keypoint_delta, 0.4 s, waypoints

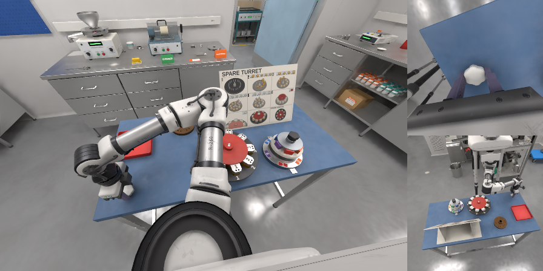R -291 533 186, 0 100 -1, -14 1 99, 42. Base. Head -9 49. Camera 550, 0 75 66, 100 0 0

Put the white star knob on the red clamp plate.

R595400539515501519481500480 B500500500
